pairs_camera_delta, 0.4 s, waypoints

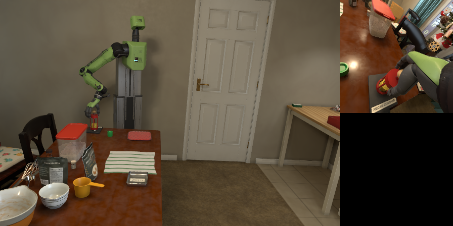R -607 21 2101, -4 95 30, -60 22 -77, 66, tips 15 6 125, 21 87 125, 4 87 126, -12 88 122. Base. Camera 773, 6 -96 -28

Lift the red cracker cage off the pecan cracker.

position x=-5 y=+0 z=-1 rotation rx=-4.3 ry=+47.3 rz=+15.4 grip=+1 thumb thumb_x=+0 thumb_y=+0 thumb_z=+0 index index_x=+0 index_y=+1 index_z=+0 middle middle_x=+0 middle_y=+0 middle_z=+0 ring ring_x=+0 ring_y=+0 ring_z=+0 | base forward=+0 left=+0 turn_left=+0.0
